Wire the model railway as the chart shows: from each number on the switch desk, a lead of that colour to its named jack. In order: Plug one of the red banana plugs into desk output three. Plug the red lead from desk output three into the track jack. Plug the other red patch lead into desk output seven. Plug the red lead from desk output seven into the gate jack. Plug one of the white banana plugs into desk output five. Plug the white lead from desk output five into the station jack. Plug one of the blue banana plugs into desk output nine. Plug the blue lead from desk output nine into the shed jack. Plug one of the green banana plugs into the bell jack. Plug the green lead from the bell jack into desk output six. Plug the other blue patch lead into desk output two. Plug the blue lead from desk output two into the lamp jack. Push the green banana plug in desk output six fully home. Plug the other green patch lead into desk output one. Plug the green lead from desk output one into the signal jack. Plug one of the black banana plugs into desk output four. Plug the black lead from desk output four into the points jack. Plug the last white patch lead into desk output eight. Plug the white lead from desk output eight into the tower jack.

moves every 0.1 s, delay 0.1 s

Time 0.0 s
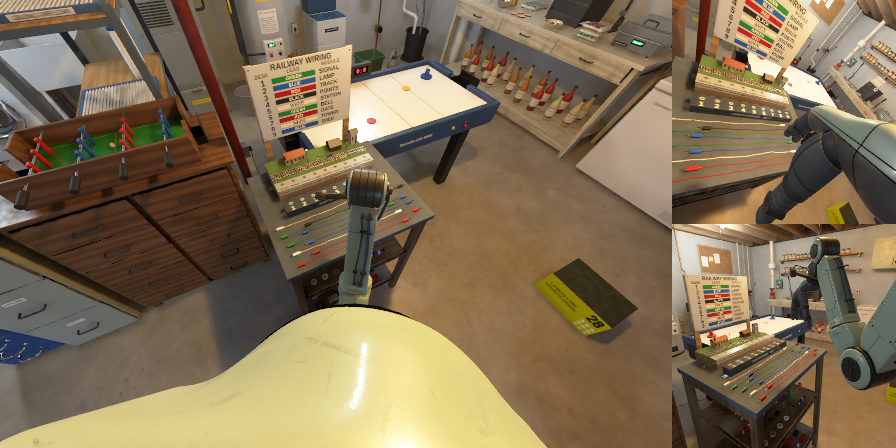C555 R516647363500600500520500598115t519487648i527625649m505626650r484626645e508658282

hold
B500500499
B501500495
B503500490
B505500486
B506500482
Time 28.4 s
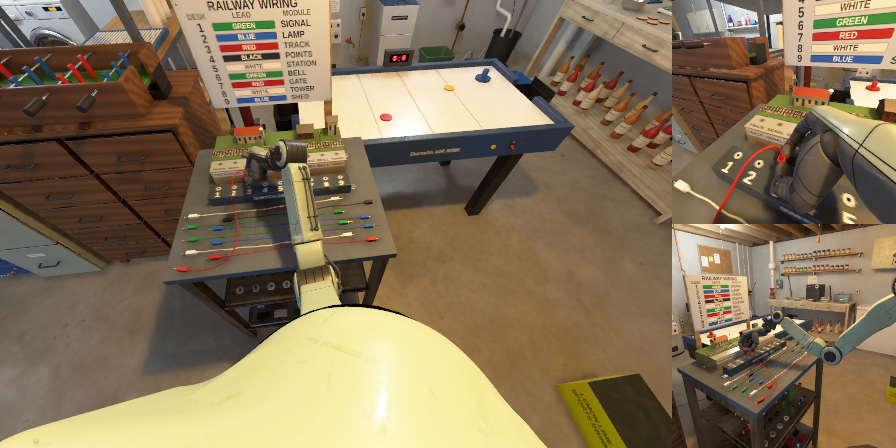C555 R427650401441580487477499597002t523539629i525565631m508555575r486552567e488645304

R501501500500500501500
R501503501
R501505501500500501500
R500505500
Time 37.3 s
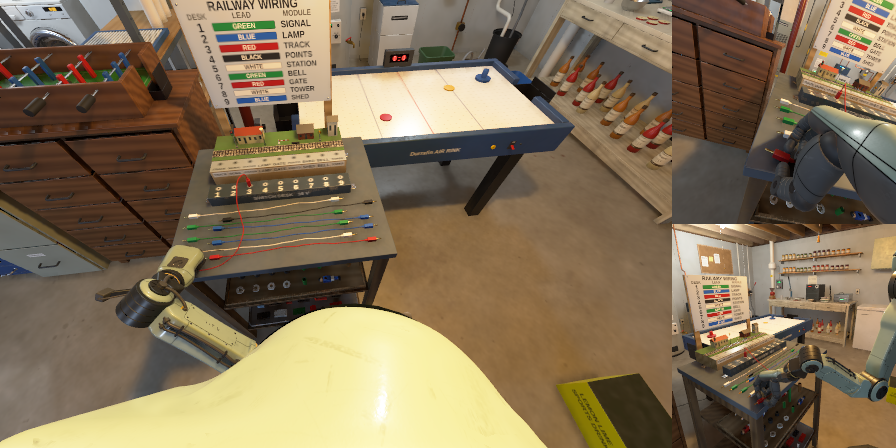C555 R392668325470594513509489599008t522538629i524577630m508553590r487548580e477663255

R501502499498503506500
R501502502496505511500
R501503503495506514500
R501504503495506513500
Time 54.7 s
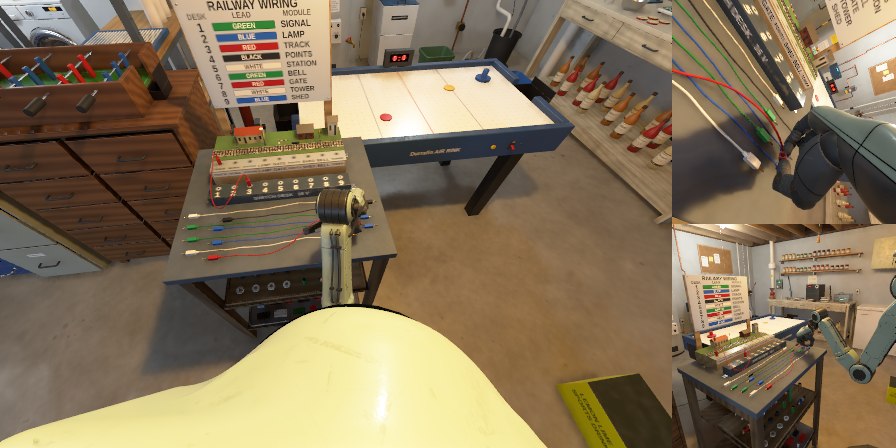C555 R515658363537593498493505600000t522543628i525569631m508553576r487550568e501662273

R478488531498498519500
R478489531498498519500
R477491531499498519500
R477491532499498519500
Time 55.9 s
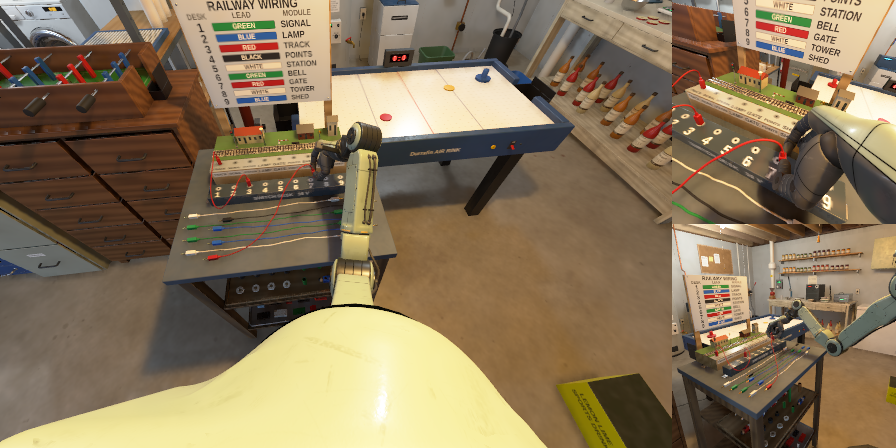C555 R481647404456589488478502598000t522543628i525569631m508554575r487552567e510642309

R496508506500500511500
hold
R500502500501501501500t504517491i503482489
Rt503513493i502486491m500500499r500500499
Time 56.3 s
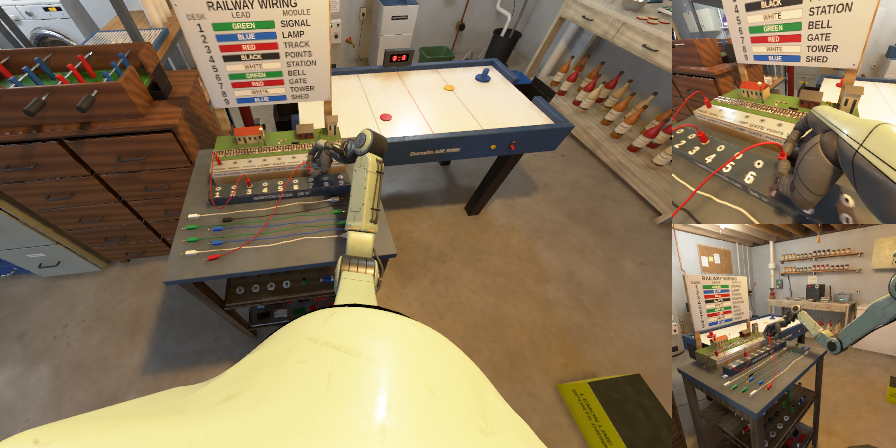C555 R478649407441580487476499597000t522543628i525569631m508554575r487552567e512641309

Rt503509496i502490494
Rt502508497i502491495
hold
Rm500500501
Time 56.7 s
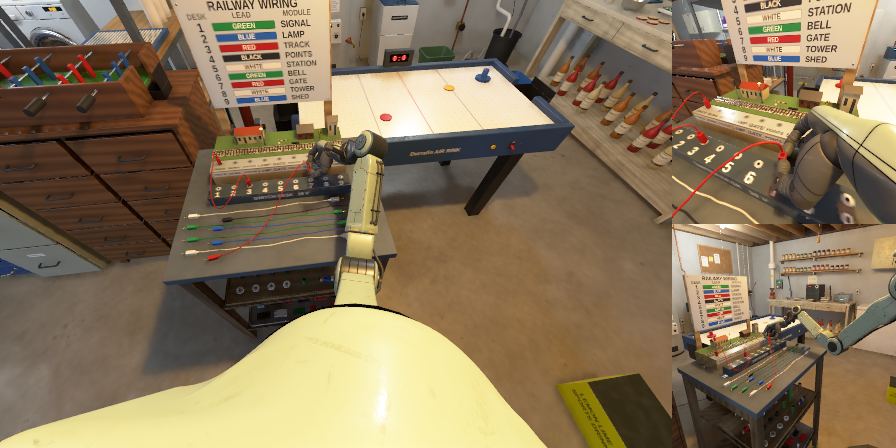C555 R478649408441580487477498597000t523543628i525569631m508554575r487552567e512642308

hold
R499502499
R499504498
R500505499
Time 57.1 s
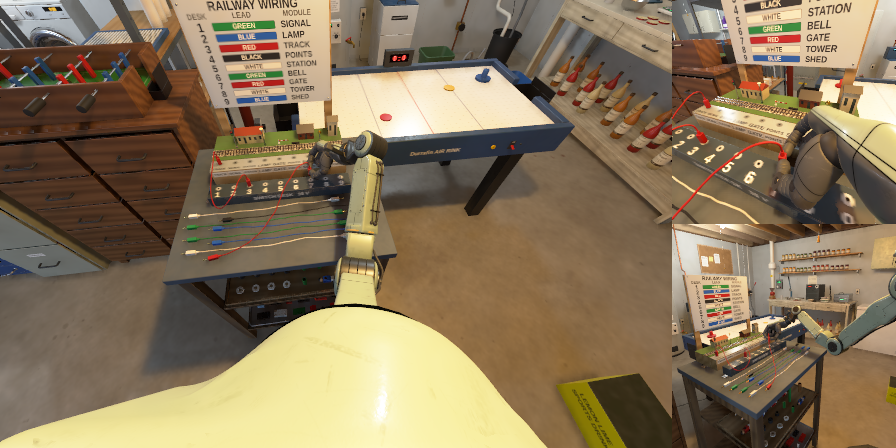C555 R478650407441580487477498597000t523543629i525569631m508554575r487552567e512642308

R500505500
R500506500
R500506500
hold
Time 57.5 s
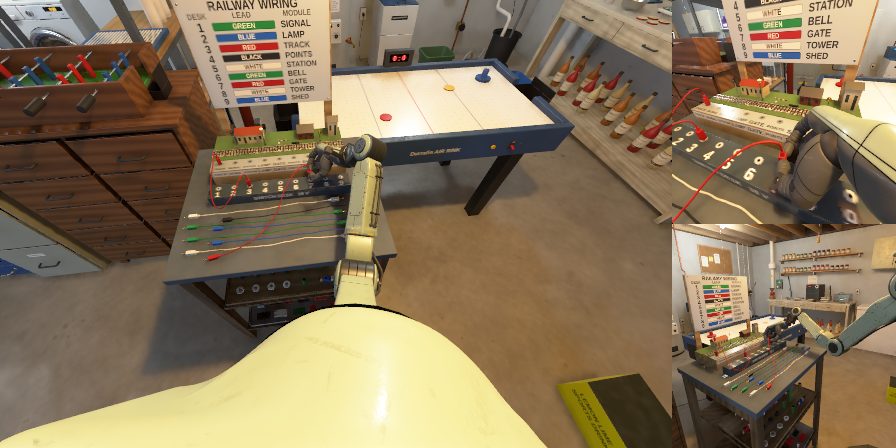C555 R478652407441580488477498597000t523543629i525569631m508554575r487552567e511643307

Rt502511495i502489494r500500501
Rt502513494i502487492
Rt502515493i502485491
R500502499t503518491i504483489
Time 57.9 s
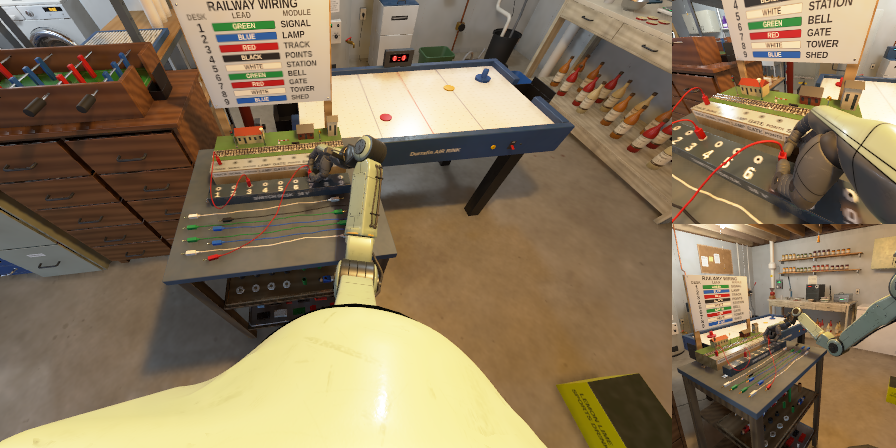C555 R478653407441580488477498597000t523543629i524569631m508554575r487552567e511643307

R499504499t502519489i501481487
R498506500t502520489
R499509500
R499510500
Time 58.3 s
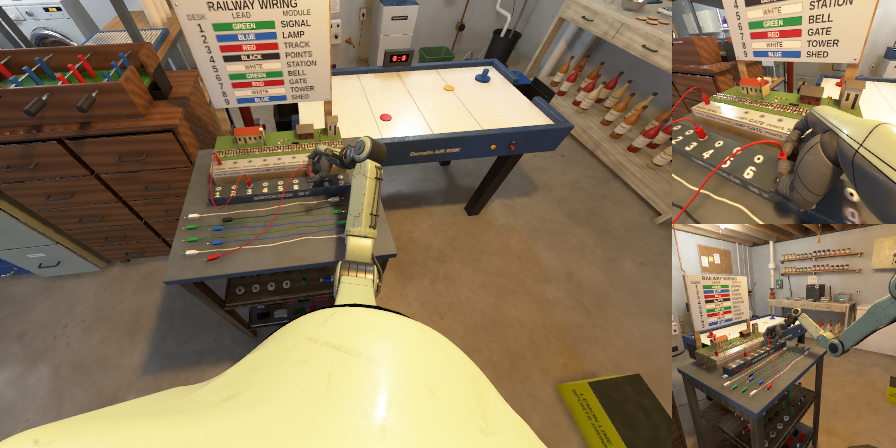C555 R478653407441580488477498597000t523543629i526568631m508554575r487552567e511643307

R499511499
R499513499
R498515500
R497513500
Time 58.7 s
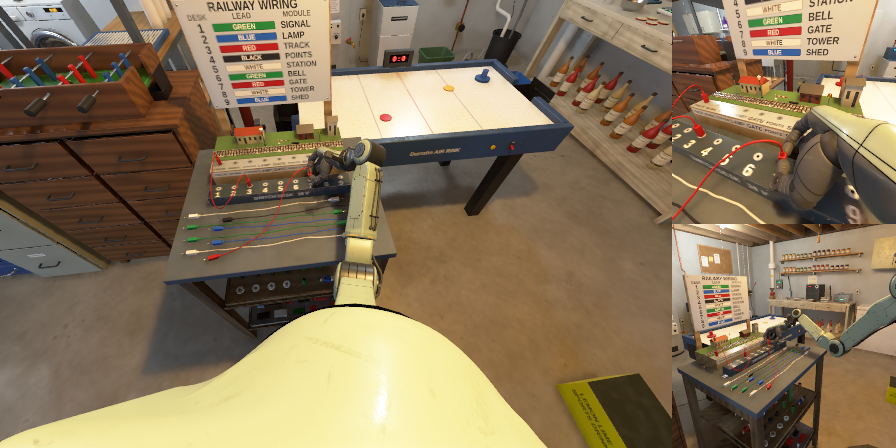C555 R478655408441580488477497597000t523543628i526568630m508554575r487552567e511644307

hold
hold
R498506500
R500501500
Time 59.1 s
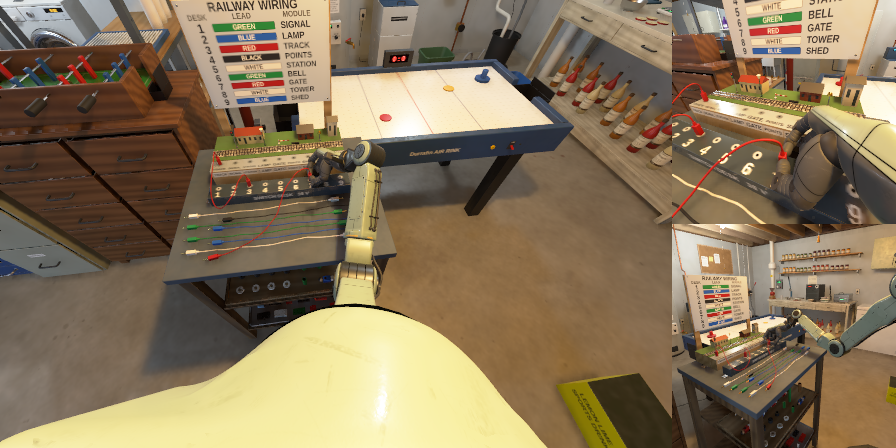C555 R478656408441580488477497597000t523542628i526568630m508554575r487552567e511644307

R500498500
R500497500
Rt502518490i503483489
R500497500t502519489i503482488
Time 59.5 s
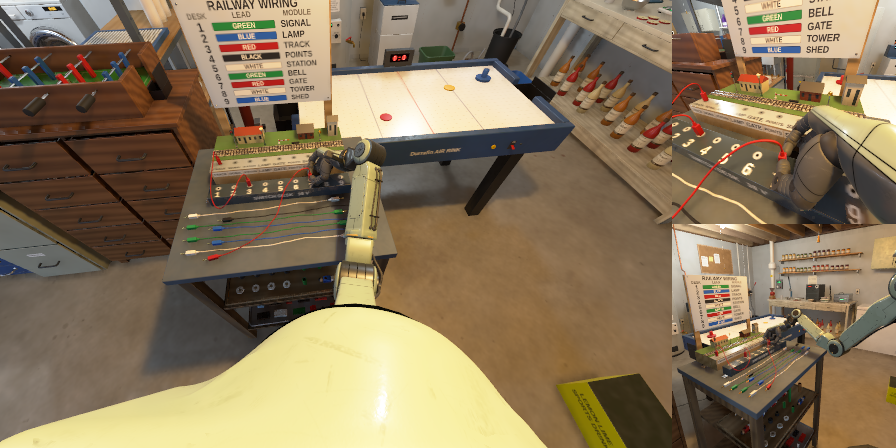C555 R478655407441580487477499597000t523543629i526568631m508554575r487552567e511644306

Rt503520488i504481487
hold
hold
R500497499
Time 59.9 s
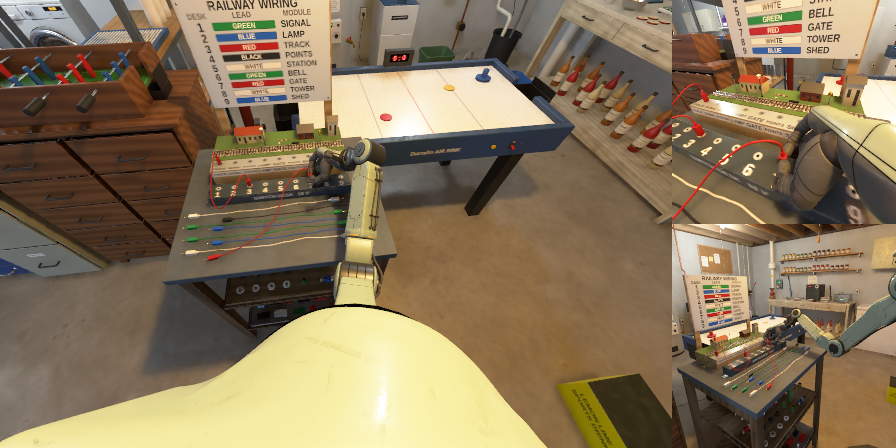C555 R478655407441580487477498597000t522543629i525568631m508554575r487552567e511644306

hold
R501497500
R501497500
hold
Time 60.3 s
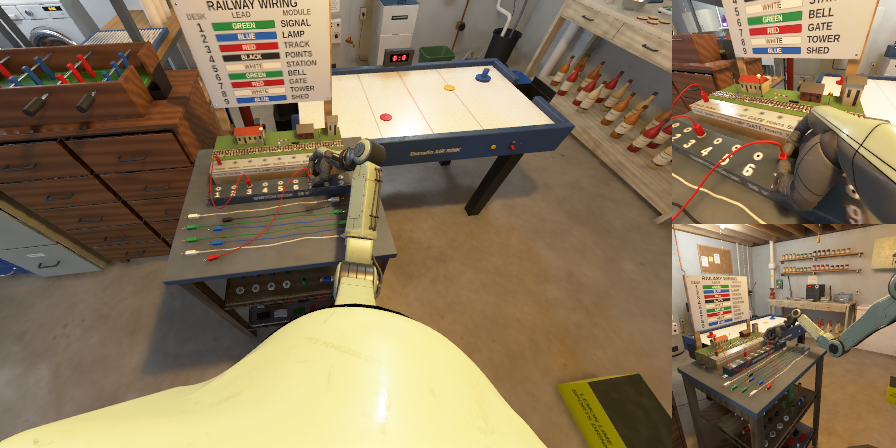C555 R478655407441580487477498597000t522543629i525568631m508554575r487552567e511644306

hold
hold
R501499500
R501506500
R501512500
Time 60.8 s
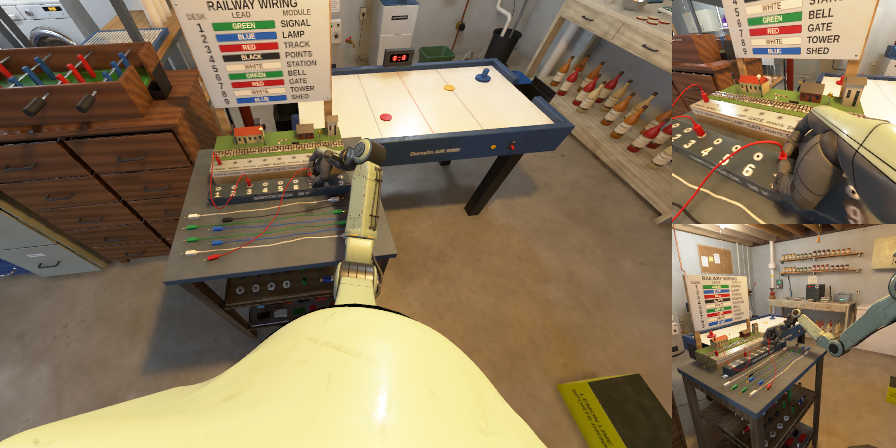C555 R478655407441580487477498597000t522543628i525568631m508554575r487552567e511644306

R500510500
R500506500t502515492i503485491
Rt501506498i501495498
R500506499t500500501i501500500
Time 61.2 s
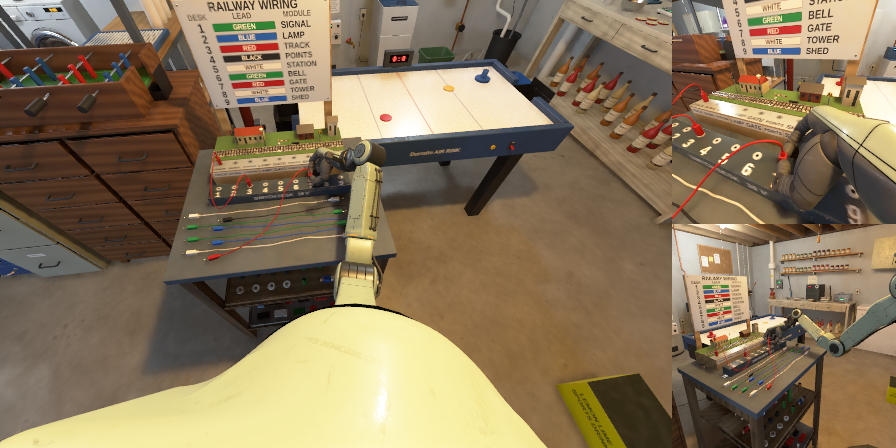C555 R478656408441580488477497597000t522542628i524568630m508554575r487552567e511644307

Rt499500500i500501500
Rt500499500i500501500
Rt500499500i500501500
Rt500497500i500503500
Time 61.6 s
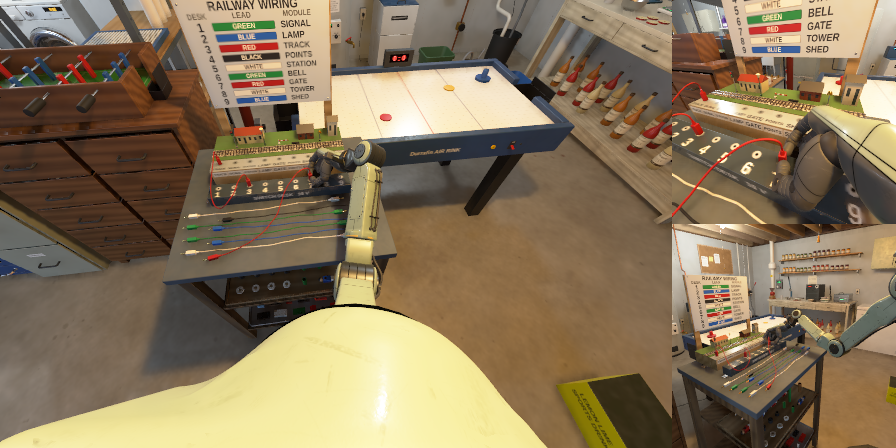C555 R478656407441580488477498597002t522541628i525570631m508554575r487552567e511644306

Rt500492502i499508500m500499504r500498503
Rt500494500m500498508r500497507
Rt500498500i499504500m500498509r500497508
R501498500m500500507r500499507
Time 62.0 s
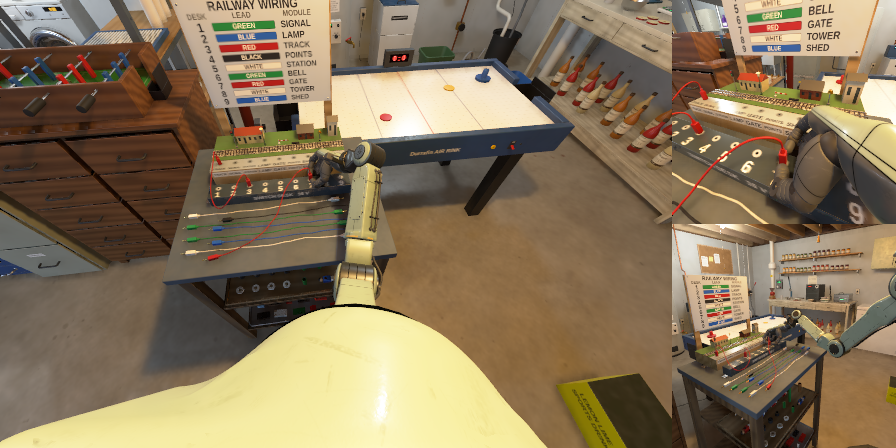C555 R478657407441580488477498597011t523535629i524577631m508553580r487550571e511644306

R508493502m500500506r500499505
R516485503r500500503
R519473501r500500502
R517462497500499499500
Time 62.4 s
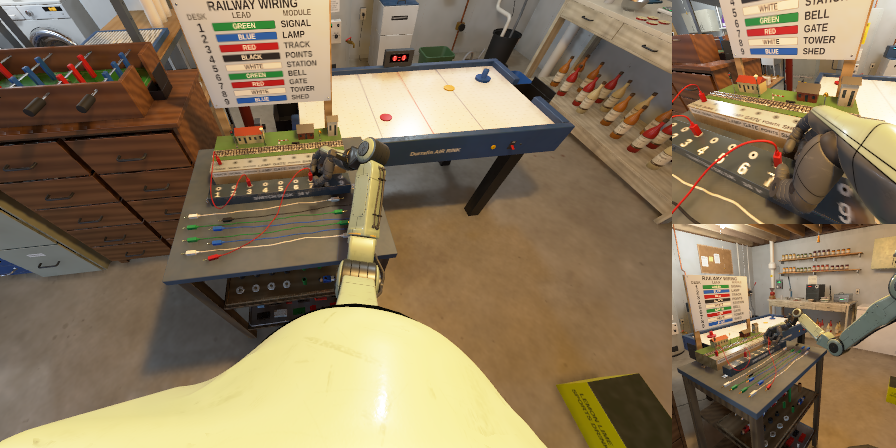C555 R482654408441580488477498597010t522535629i524577631m508552589r487548579e513642307

R507458490502498497500
R494461482503497496500
R480475474502497496500
R469491468502497496500
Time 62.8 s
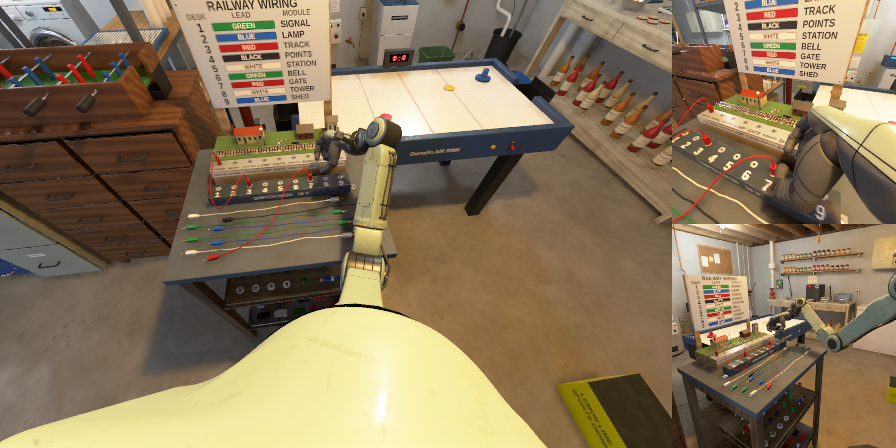C555 R485637403444582489475496597010t522536629i524577631m508552589r487549580e515639310

R464503466502497496500
R463510466502497496500
R463512466502496496500
R464512467502496496500
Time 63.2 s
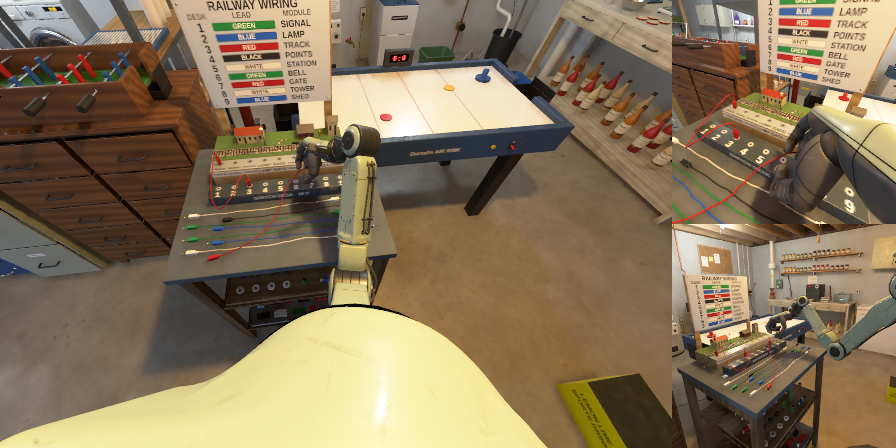C555 R471636389450586491471494596010t522536629i524577631m508552589r487549580e507647302

R464512468502497496500
R464512468503497496500
R464512467503497496500
R465512467502497496500
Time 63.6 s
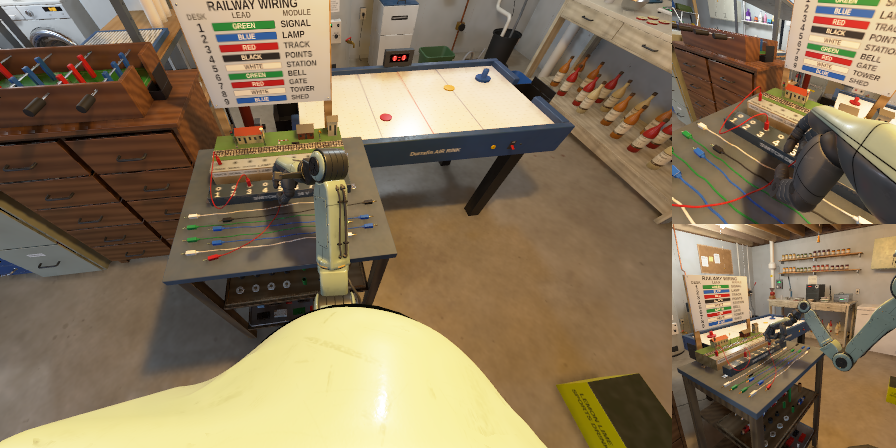C555 R455642375457590492467492594010t522536629i524577631m508552589r487549580e498654291

R465512468502497496500
R464512468503497496500
R464512468503497496500
R465512468502497496500
